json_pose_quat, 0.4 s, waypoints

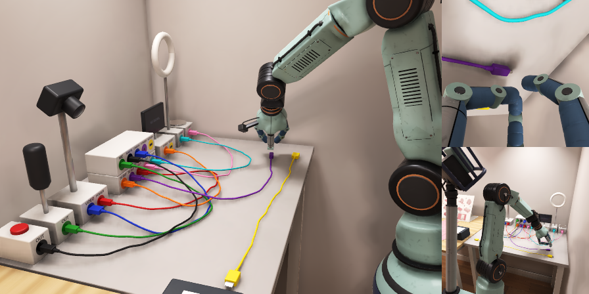R 362 -260 52, 9 -54 -84, 14 -82 55, 10, tips 0 -4 132, 15 9 147, -15 9 147. Base. Camera 149 843 446, 30 -89 -35, -95 -32 -2
{"arm": {"position": [0.362, -0.260, 0.052], "rotation": [0.285, 0.955, 0.080, 0.023], "gripper": 0.010, "thumb": [0.000, -0.004, 0.132], "index": [0.015, 0.009, 0.147], "middle": [-0.015, 0.009, 0.147]}, "base": [0.000, 0.000, 0.000]}

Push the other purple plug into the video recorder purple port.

{"arm": {"position": [0.358, -0.247, 0.026], "rotation": [0.283, 0.955, 0.087, 0.025], "thumb": [0.000, -0.004, 0.133]}}
